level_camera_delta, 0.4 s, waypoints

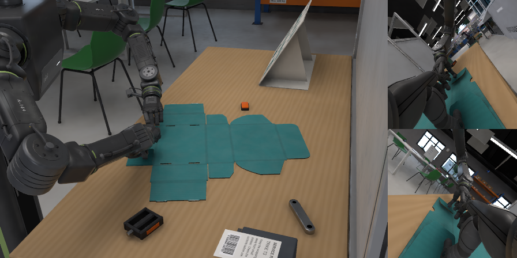R -164 645 1077, 4 91 42, 8 -42 90, 29, tips 12 11 90, 13 67 91, 5 37 63, -8 34 56, -18 33 50. L -163 645 1166, 4 91 -41, -7 41 91, 29, tips 12 -11 90, 13 -67 91, 5 -37 63, -8 -34 56, -18 -33 50. Base. Camera 664, -2 48 88, 100 4 0

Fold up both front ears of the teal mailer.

R501464485495500501501t501499500i500500499m500500500r500500500l500500500 L502464516504500501501t501502500i500501500m500500499r500500500l501500500 B500500500
